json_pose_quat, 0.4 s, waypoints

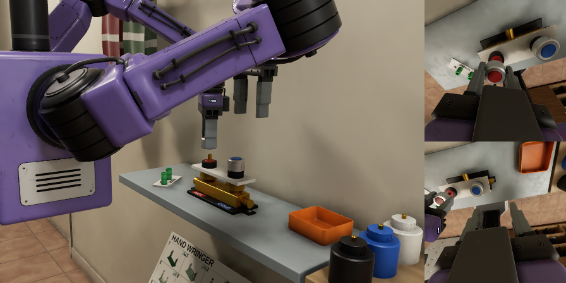R 453 -112 237, 0 0 -100, 7 -100 0, 56. L 456 48 137, 0 0 -100, -44 -90 0, 38. Base. Camera -95 -771 347, 55 81 -21, 83 -56 3
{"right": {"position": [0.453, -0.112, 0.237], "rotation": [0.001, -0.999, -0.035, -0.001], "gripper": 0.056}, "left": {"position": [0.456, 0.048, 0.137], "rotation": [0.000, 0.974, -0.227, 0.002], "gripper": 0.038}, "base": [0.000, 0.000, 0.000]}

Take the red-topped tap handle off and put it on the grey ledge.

{"right": {"position": [0.461, -0.072, 0.168], "rotation": [0.001, -0.994, -0.113, 0.000]}, "left": {"position": [0.451, 0.122, 0.139], "rotation": [-0.001, 0.965, -0.263, 0.000], "gripper": 0.001}}
